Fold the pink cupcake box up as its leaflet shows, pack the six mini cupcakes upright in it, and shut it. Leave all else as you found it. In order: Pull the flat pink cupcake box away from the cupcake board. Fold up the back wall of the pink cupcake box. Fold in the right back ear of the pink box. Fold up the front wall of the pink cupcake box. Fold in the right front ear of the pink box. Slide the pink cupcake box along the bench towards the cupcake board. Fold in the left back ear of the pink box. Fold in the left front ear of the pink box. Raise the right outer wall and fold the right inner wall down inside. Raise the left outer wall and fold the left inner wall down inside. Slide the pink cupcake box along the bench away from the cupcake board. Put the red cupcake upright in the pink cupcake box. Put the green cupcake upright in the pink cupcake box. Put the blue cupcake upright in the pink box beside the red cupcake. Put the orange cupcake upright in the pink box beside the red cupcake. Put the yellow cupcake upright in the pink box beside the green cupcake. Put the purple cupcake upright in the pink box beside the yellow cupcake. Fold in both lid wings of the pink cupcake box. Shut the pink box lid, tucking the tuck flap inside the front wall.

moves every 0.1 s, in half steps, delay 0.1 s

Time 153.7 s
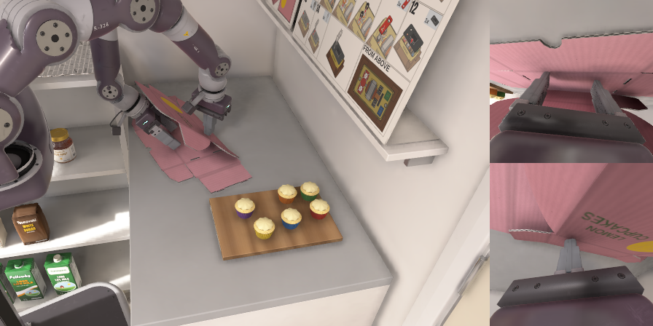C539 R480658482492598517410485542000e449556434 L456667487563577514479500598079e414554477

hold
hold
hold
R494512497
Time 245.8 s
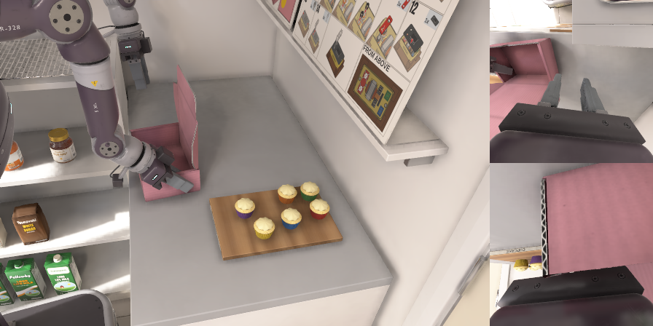C539 R471664433565573522466501594013e426554412 L434634501517597483497518598039e388523486

B529501510
B540503513
B543504514
B538504513
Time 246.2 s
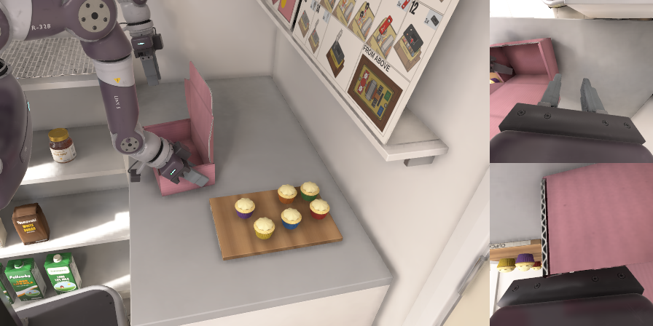C539 R482664441564573525463501593013e436554419 L444634507517597484494517598039e396523492

B525503509
B510501504
hold
hold
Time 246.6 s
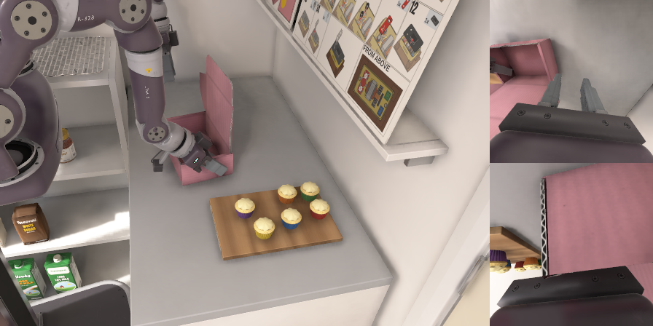C539 R490664449564572526461501592013e446553426 L450634515517597484492517598039e404523498

hold
hold
hold
hold
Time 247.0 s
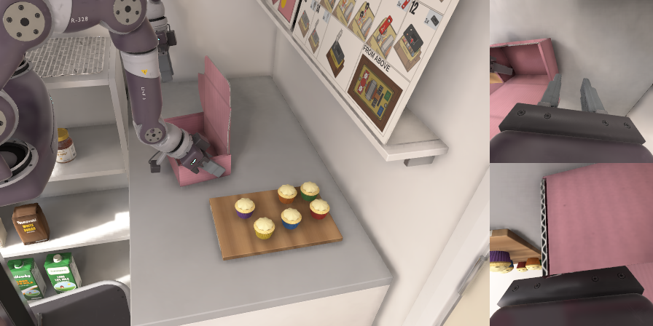C539 R489664448564573526462501592013e445554426 L450634514517597484492517598039e404523498

hold
R499496502501502498523
R498488506503502500500
R486458501
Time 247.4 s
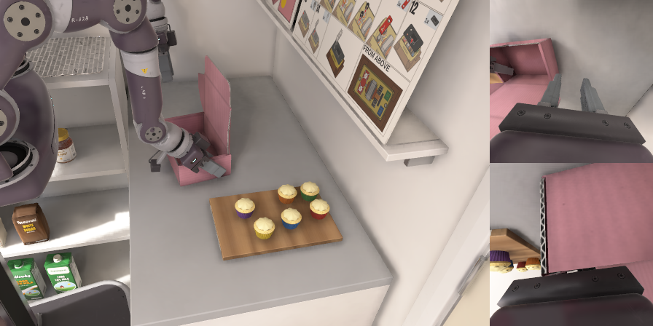C539 R489664449563573525462501593035e445553426 L450634514517597484492517598039e404523498

R475428493503500497500
R467416486
R469420485502500501503
R483450483505492509500
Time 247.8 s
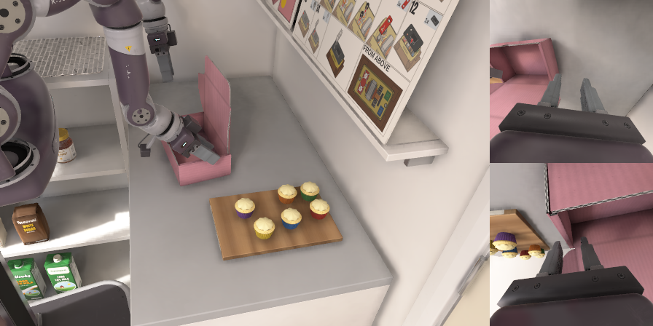C539 R484649447564572526462500593039e439542423 L450634514517597484492517598039e404523498

R498484480508484519505
R507498469503486525500
R510498459494494526506
R511498449484500526500
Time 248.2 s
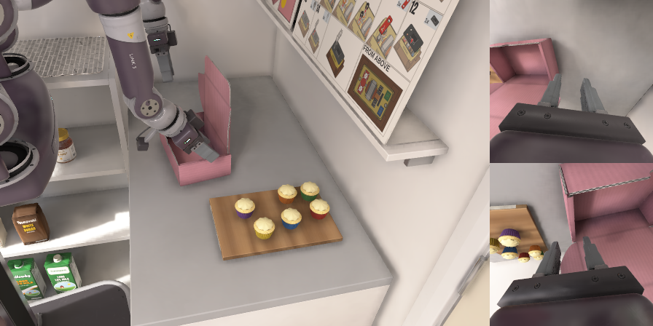C539 R484645442550580533455491589051e440533413 L450634514517597484492517598039e404523498

R512498445478502524506
R513496443477500525500
R513496443476500527507
R513498440477500528500
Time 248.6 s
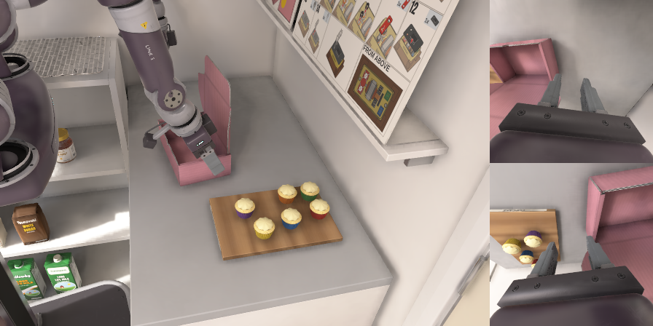C539 R486645431534592520456497590064e442528406 L450634514517597484492517598039e404523498

R513496443480498528505
R520496444483494527500
R531498450488492521500
R559504468498486506500
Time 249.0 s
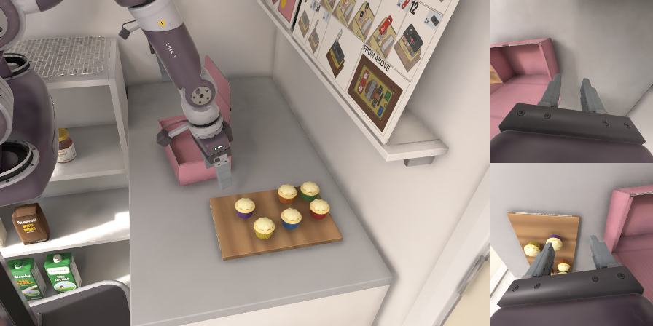C539 R491645419515599507454501589068e447528402 L450634514517597484492517598039e404523498

R587508486509478492500
R600510491514474486500
R603510491515474481500
R602508493515474481500
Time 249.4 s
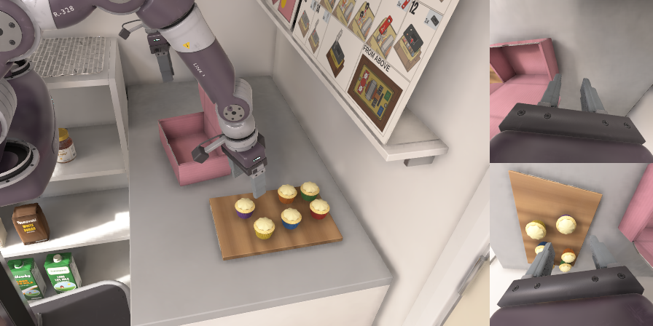C539 R509647416517597516440497580068e456535396 L450634514517597484492517598039e404523498

R603508494515474481500
R603508494515474481500
R603508494515474481500
R603508494516474480500
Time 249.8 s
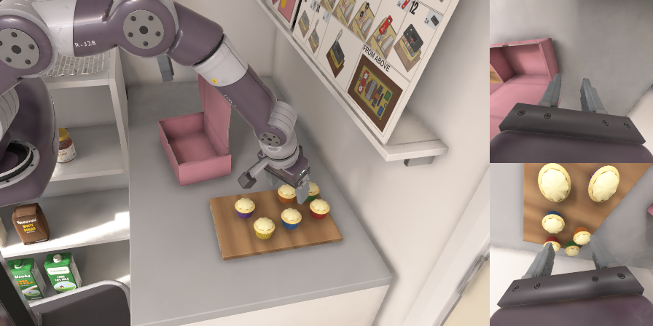C539 R532649414523592530425497566068e466547390 L450634514517597484492517598039e404523498

R595506495515476481500
R557502497510486488500
R518500500
hold
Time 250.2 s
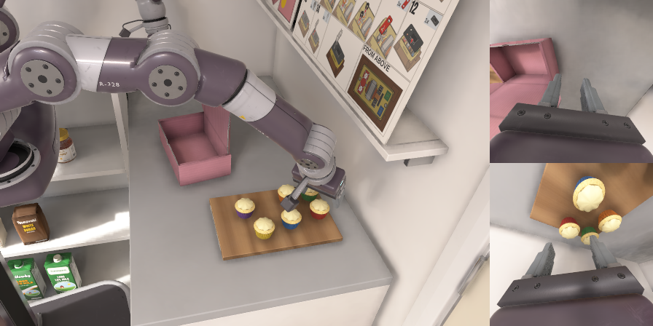C539 R548651413526587542416499555068e473563385 L450634514517597484492517598039e404523498

R497496503
R500498503
R508512509
R515526513500498497500
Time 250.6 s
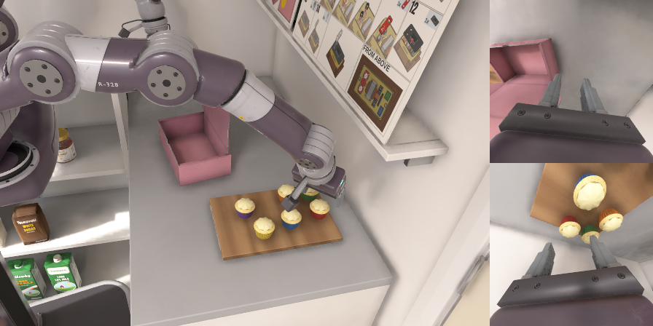C539 R548651414527587542416500555068e473564385 L450634514517597484492517598039e404523498

R511540509
R502548504501500498494
R497540500
R498526499
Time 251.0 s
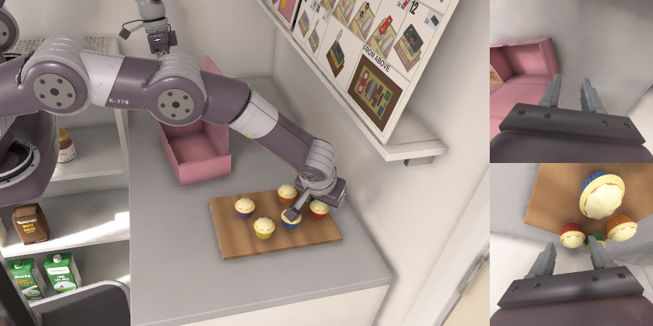C539 R550660415527586542416500554062e475572386 L450634514517597484492517598039e404523498

hold
R497504500
R497500500
R497498500498500499486
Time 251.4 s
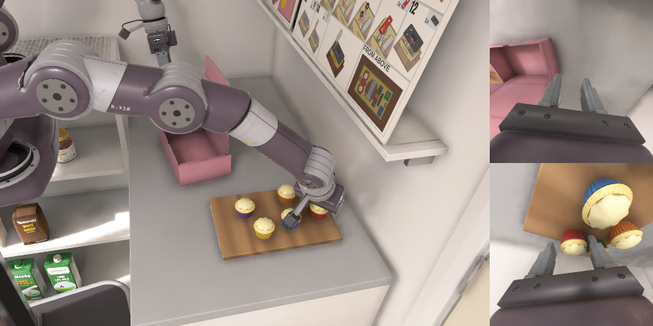C539 R550663415528586542416500554062e476576386 L450634514517597484492517598039e404523498

hold
R497496500500500500500
hold
hold
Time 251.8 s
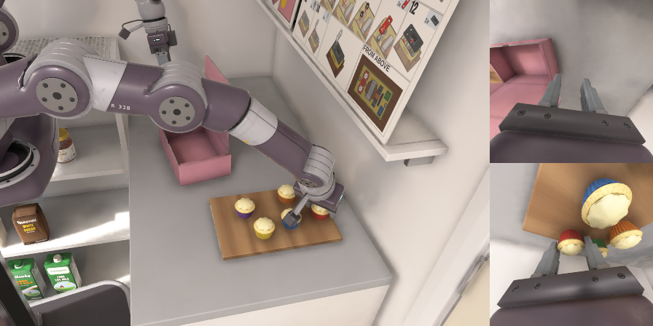C539 R550663415528586542416501554048e476576386 L450634514517597484492517598039e404523498

hold
R497498500500500500497
hold
R496498499500500500497
hold
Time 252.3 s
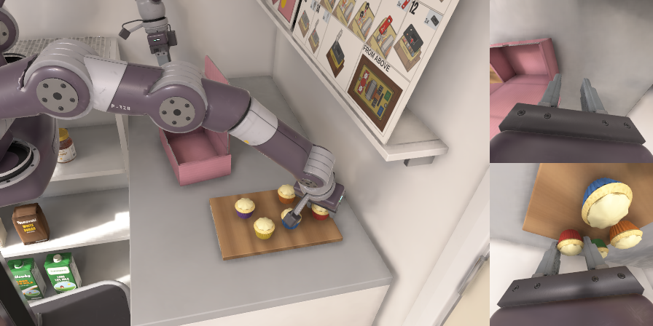C539 R550663415528586542416500554046e476576386 L450634514517597484492517598039e404523498

R498484499
R498462499
R489436501499502502500
R472416503497506503497
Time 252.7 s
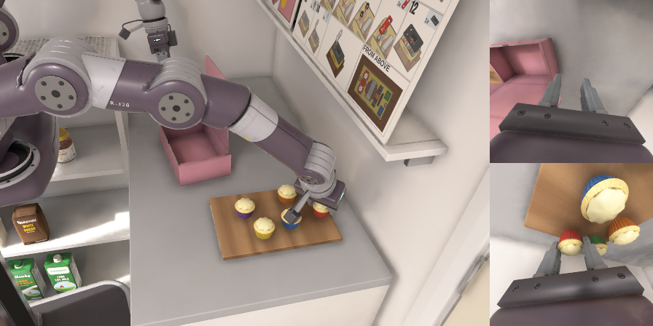C539 R550659415528586542416501554043e475573386 L450634514517597484492517598039e404523498

R446424510495512506496
R413456514492520509509
R391484517490524512497
R384494516489526514496
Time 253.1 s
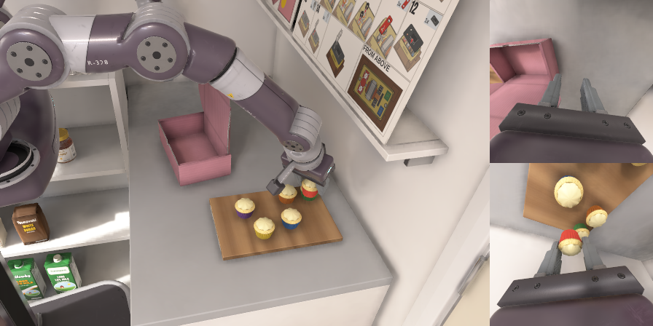C539 R540646417528589536422500562041e468552389 L450634514517597484492517598039e404523498

R384496516490528515509
R385496517490528515497
R384498516489526514500
R384498516489528514500
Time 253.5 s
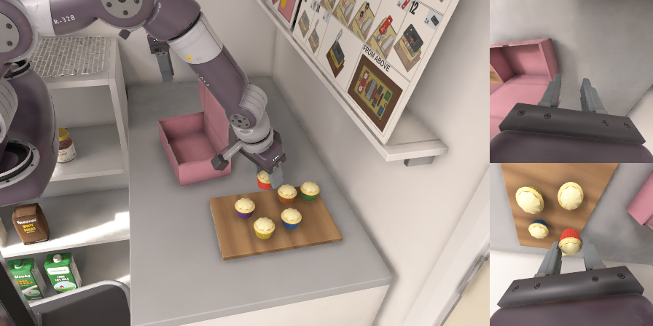C539 R515645420526594524436498577040e456537395 L450634514517597484492517598039e404523498

R384496519490528515496
R384498522490526515509
R399498539492522509497
R420498566497516500496
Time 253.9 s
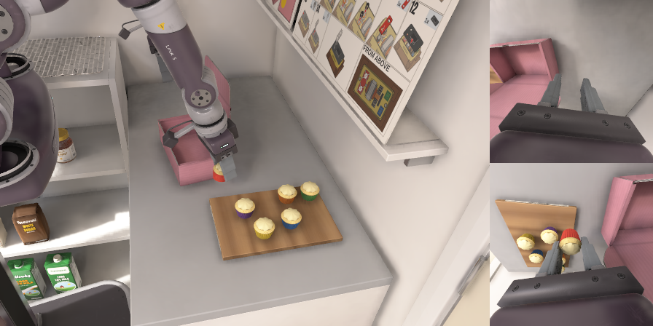C539 R491644424520597511453500588038e448527403 L450634514517597484492517598039e404523498

R444500591504508493509
R464502607507502488497
R474502613508500484496
R480502616510498482509
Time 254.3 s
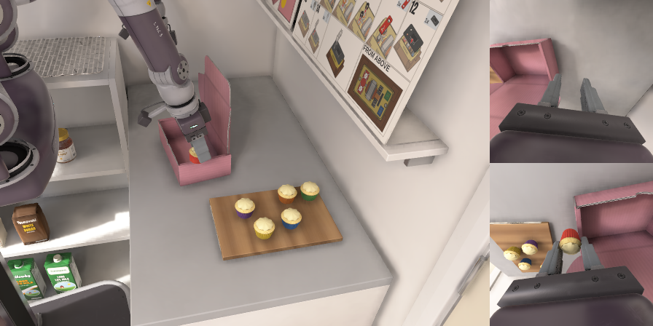C539 R478644442525596510460501592037e437529413 L450634514517597484492517598039e404523498

R482500614510498482509
R482498614510498482500
R482498614510496482500
R482498614511496483500
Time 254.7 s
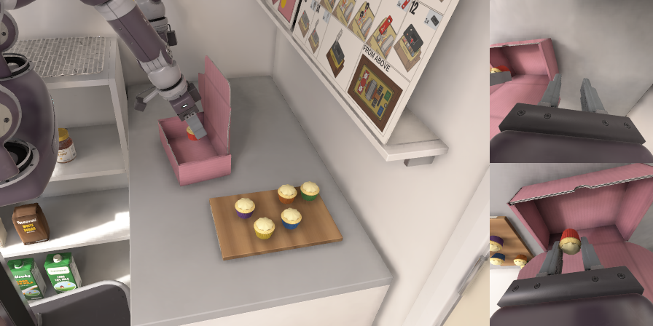C539 R474645466538591515460502592037e427538422 L450634514517597484492517598039e404523498

R486498590509498486500
R492498545
hold
hold
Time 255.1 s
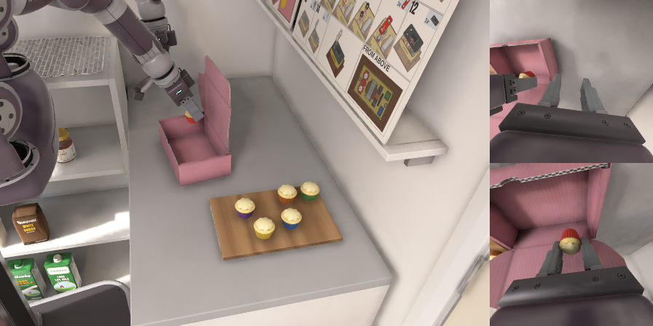C539 R472645484546587519459501591037e423546429 L450634514517597484492517598039e404523498

R498498496501500498500
hold
hold
hold
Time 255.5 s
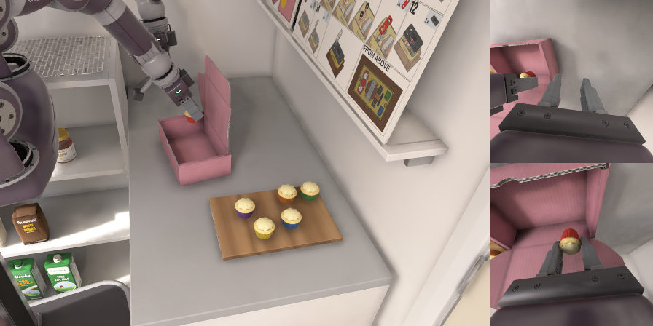C539 R472645484546586520458501591037e422546428 L450634514517597484492517598039e404523498

R500498497
hold
R502498494
hold
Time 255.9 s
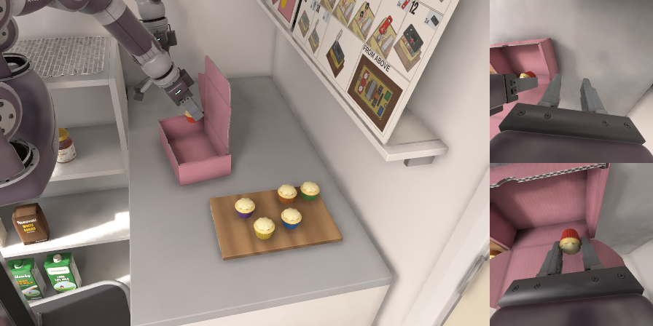C539 R472645485546586520458501591037e422546429 L450634514517597484492517598039e404523498

hold
hold
R505502497500496500500
R514512496500494500500
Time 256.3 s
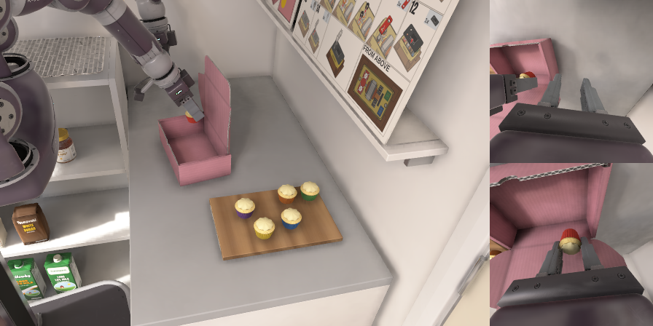C539 R472645484546586520458501591037e423546428 L450634514517597484492517598039e404523498

R518542500
R517568504
R511574509
R503566513
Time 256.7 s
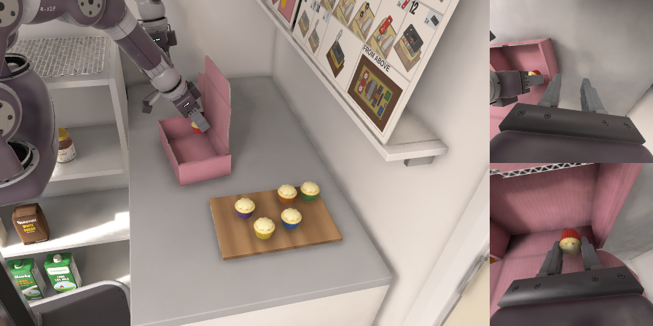C539 R476656485545587521456501590037e426553431 L450634514517597484492517598039e404523498

R497546510
R496526505
R497510500
hold
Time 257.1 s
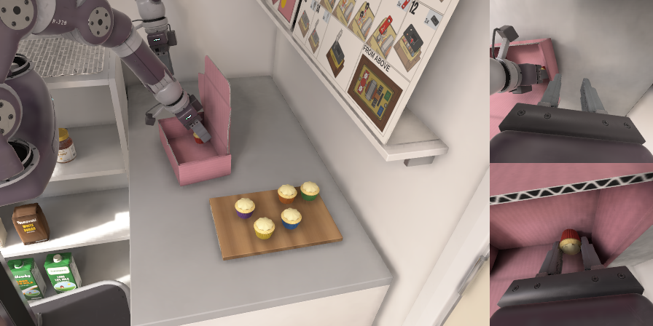C539 R476665487546586521456501590037e427563434 L450634514517597484492517598039e404523498

hold
R498500496500500500513
hold
hold
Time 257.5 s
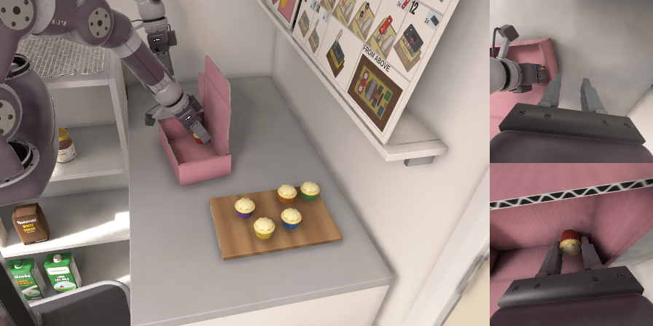C539 R476665487546586521456501590050e427564433 L450634514517597484492517598039e404523498

hold
R500494497
R500468497
R499438494
R491412485
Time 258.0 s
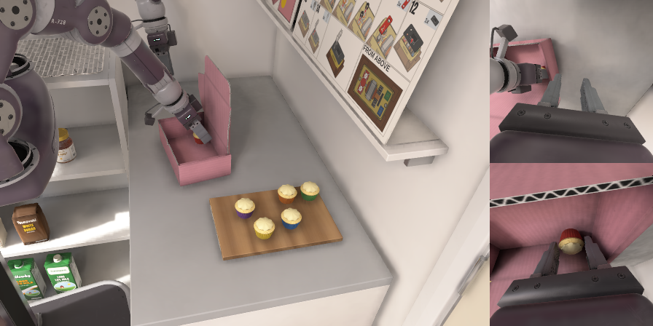C539 R476662487546586522456501590050e427562433 L450634514517597484492517598039e404523498

R486404473500500503500
R493426442496500507500
R505460409494502513500
R513486389492502516500
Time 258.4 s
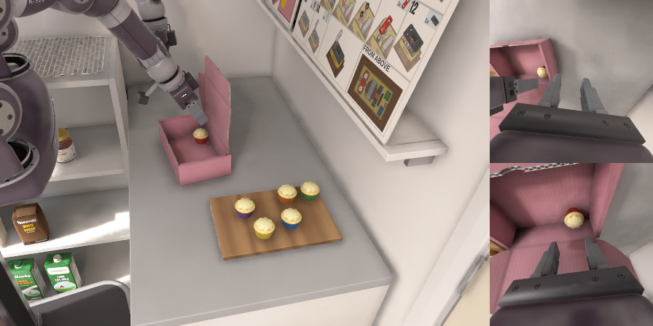C539 R474645481544587521456500590050e425545426 L449634514517597484492517598039e404523498

R515498383490502518500
R515502383490502518500
R512502384490504518500
R514502382490504518500
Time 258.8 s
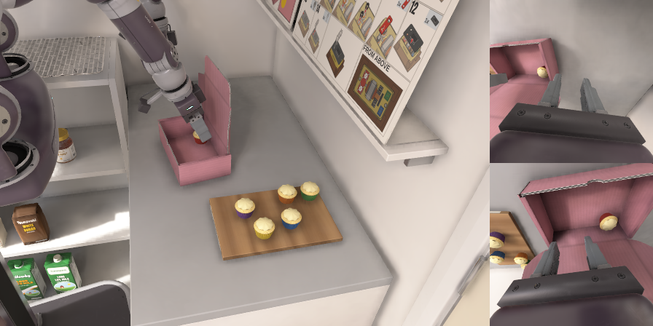C539 R478643457533593516457500590050e431534417 L450634514517597484492517598039e404523498

R515502383492502516500e559462468 Le498500499
R524502388490502515500
R538502400493502512504
R569506438496502505500
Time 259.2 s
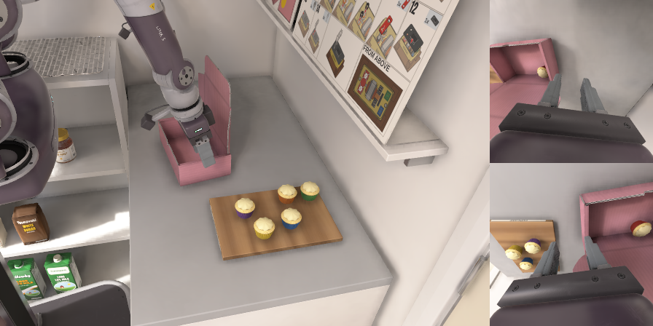C539 R482644433521597510458500591050e443526410 L450634514517597484492517598039e404523498

R600508476499502494506
R613510497503502490500
R616510504504502488504
R616508507504502485500
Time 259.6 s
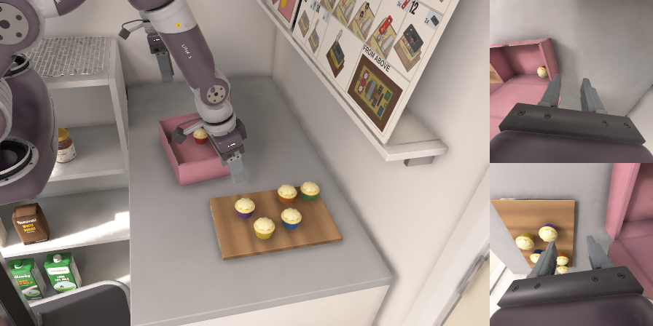C539 R501646426522597510460500591057e453532405 L450634514517597484492517598039e404523498

R616508507504502485503
R614508506504500485500
R614508506506500487504
R615508508506502487500
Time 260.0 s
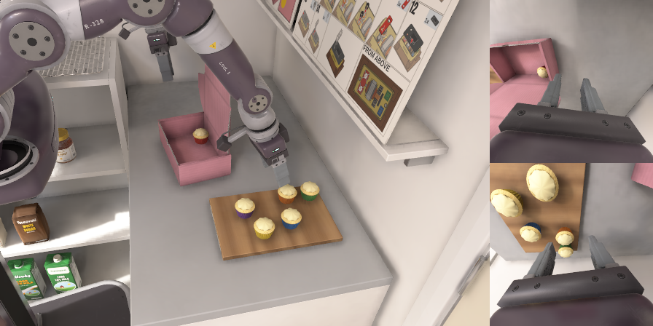C539 R526648427530595512460501592064e463543404 L450634514517597484492517598039e404523498

R607508508506502487500
R567504503503502490500
hold
hold
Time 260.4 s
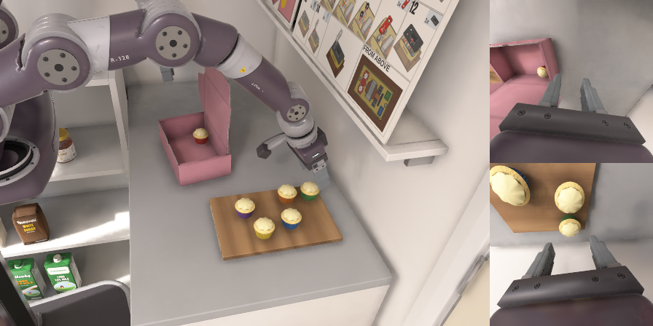C539 R547651429537592515461500592068e471557403 L450634514517597484492517598039e404523498

hold
hold
hold
R502500501
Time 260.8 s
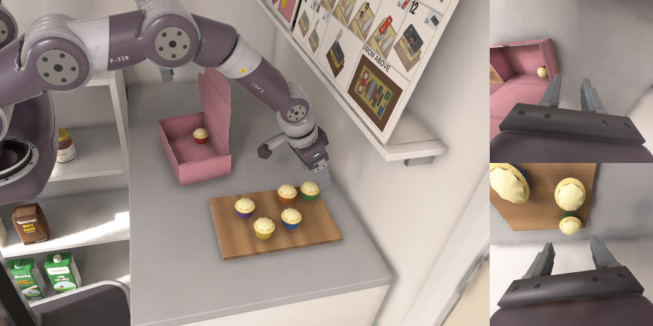C539 R547650429538591515462501592068e471557403 L450634514517597484492517598039e404523498

R500498503
hold
hold
hold
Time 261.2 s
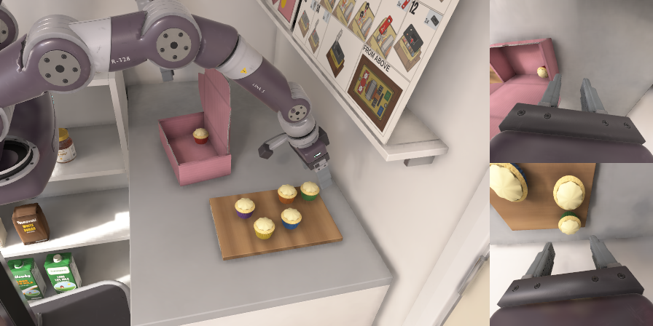C539 R547650430538591515462501592068e471558403 L450634514517597484492517598039e404523498

hold
R492538501 Le495510496
R486572501500500500497
R489562501
R497528500501500498497
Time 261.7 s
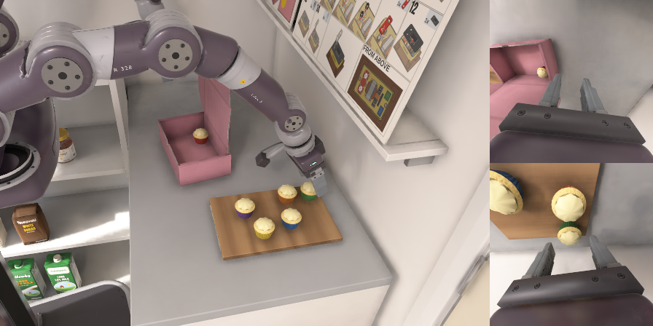C539 R546659430538591515462501592065e471564404 L450634514517597484492517598039e403524497

R496514499
hold
hold
R497498497500498500497
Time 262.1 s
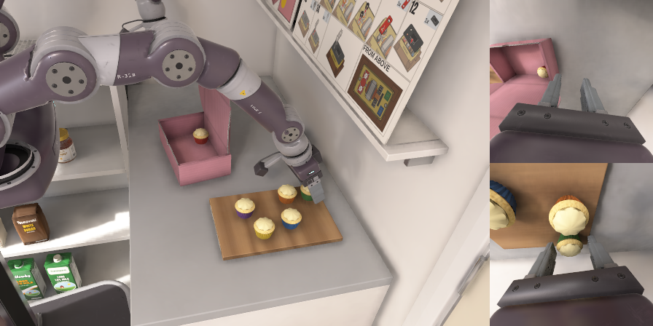C539 R546663430538591516462500592062e472566404 L450634514517597484492517598039e403524497

R498498499500498500496
R498498499500500500500
R497498500500500500497
hold
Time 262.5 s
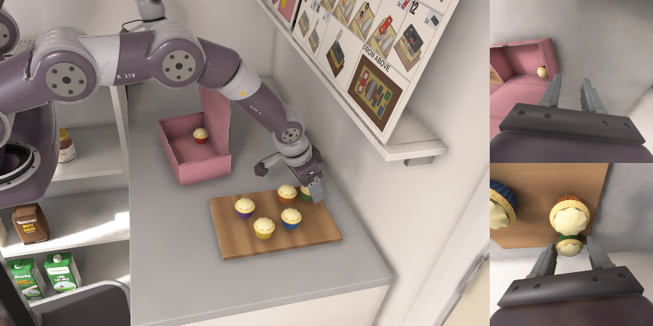C539 R546663430538591516461500592058e472566404 L450634514517597484492517598039e403524497

R498498499500500500497
hold
R498498499500500500497
hold
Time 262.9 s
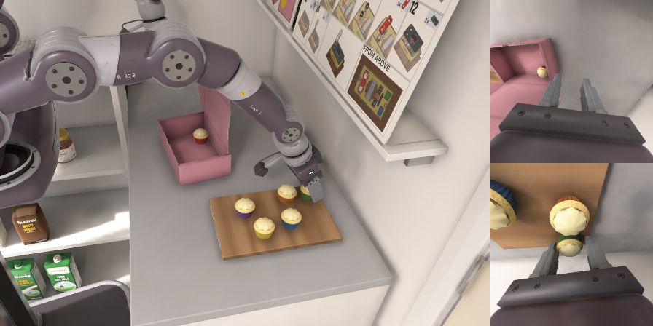C539 R546663430538591516461500592052e472566404 L450634514517597484492517598039e403524497

hold
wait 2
R496496499
hold
hold
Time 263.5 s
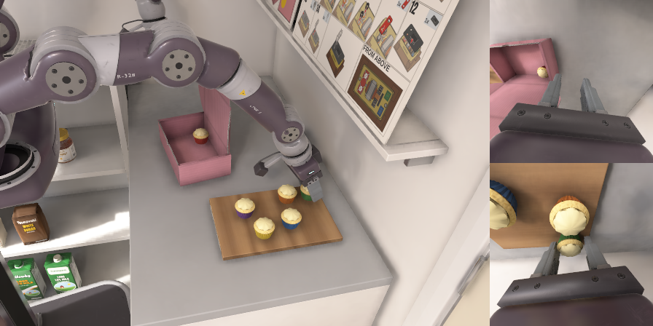C539 R546663430538591516461500592049e472566404 L450634514517597484492517598039e403524497

hold
R498498499500500500497
hold
R498498499500500500497
hold
